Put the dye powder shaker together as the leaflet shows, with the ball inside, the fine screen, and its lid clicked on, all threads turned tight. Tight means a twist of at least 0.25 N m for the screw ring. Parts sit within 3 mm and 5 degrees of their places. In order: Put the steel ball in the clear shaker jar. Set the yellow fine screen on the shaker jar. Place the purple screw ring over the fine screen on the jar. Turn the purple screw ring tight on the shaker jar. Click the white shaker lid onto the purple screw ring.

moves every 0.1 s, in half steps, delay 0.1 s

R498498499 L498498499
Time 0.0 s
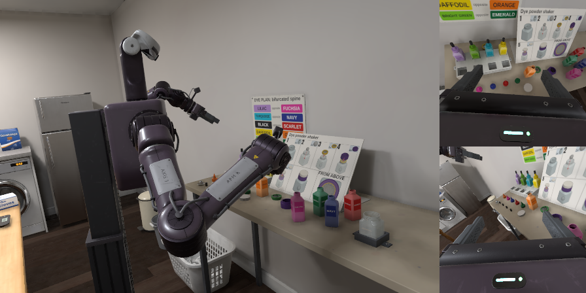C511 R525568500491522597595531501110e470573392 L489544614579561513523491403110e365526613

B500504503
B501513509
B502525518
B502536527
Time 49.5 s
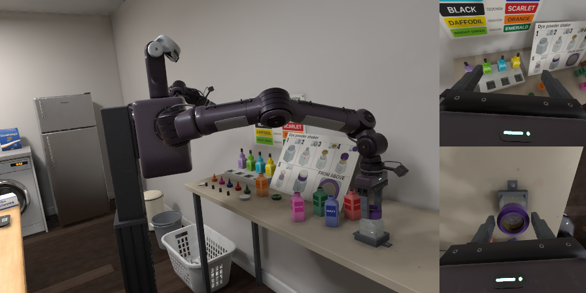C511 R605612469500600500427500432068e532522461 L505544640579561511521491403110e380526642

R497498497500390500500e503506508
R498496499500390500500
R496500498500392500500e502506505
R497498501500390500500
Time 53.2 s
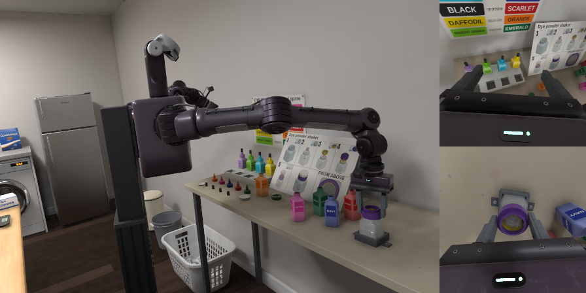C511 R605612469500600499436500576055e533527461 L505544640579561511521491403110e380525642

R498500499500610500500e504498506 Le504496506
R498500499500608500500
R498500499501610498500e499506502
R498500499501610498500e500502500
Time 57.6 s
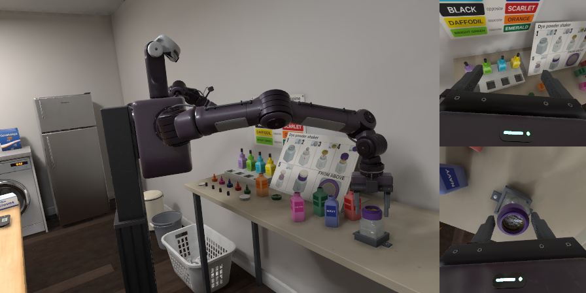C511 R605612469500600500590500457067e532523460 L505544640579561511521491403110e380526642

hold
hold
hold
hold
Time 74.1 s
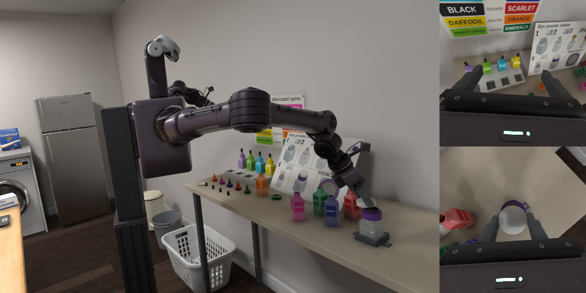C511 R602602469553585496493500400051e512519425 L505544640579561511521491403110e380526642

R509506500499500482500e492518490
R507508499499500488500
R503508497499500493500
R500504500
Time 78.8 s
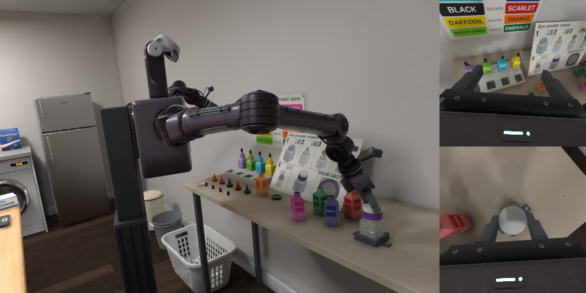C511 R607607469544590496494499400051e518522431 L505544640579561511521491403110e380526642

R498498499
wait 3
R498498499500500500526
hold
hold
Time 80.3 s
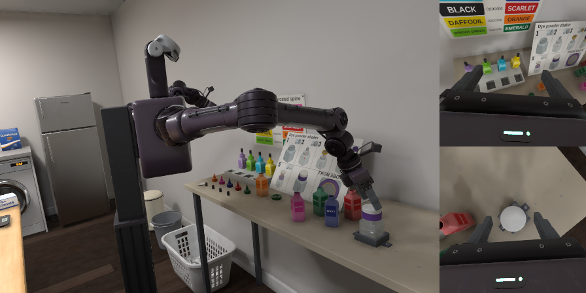C511 R605601468543590497493500400077e516520429 L505544640579561511521491403110e380526642

R433440503
R439454503
R457470503
R473482501
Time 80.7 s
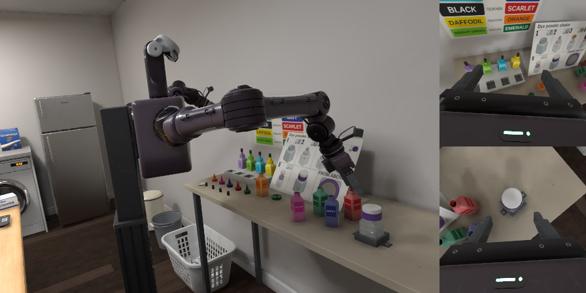C511 R592589469544590497494500400077e509518422 L505544640579560511521491403110e380526642

R487490501
hold
hold
hold
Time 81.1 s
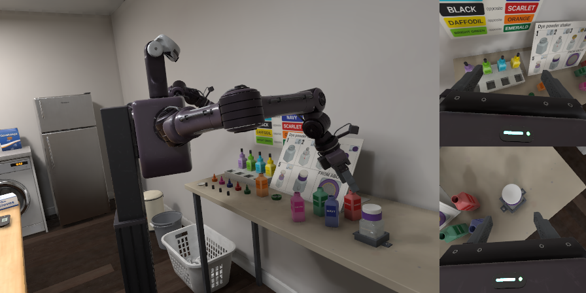C511 R589588469543590497493500400077e507518420 L505544640579561511521491403110e380526642

hold
hold
hold
hold
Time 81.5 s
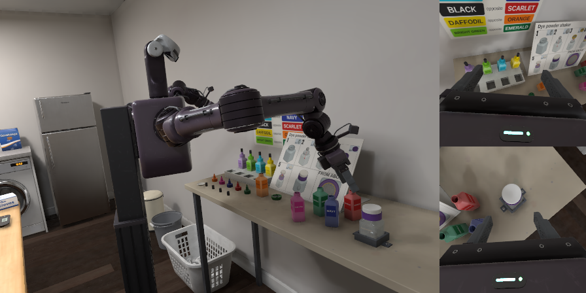C511 R589588469543590497493500400077e507518420 L505544640579561511521491403110e380526642

hold
hold
hold
hold
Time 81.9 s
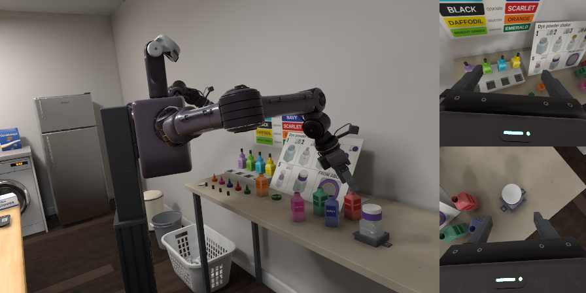C511 R589588469543590497493500400077e507518420 L505544640579561511521491403110e380526642

done
